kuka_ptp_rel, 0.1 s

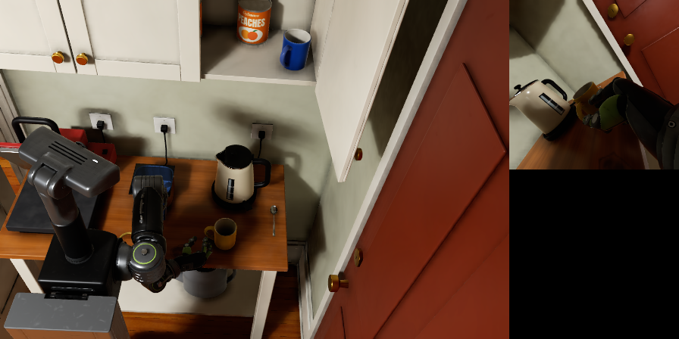R joints 94 -8 2 132 58 106 116, 316 -275 77, 97 -17 -15, -17 -99 0, 25, tips 16 28 113, 25 66 113, 7 72 114, -12 46 64, -26 44 58. Torso joints 844. Camera -543 -367 1444, 66 -5 -75, 1 -100 8

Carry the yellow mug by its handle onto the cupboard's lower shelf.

PTP_REL {A1 -0.15, A2 0.23, A3 -0.01, A4 -1.28, A5 0.22, A6 -0.35, A7 -0.60}
GRIP(25.6)
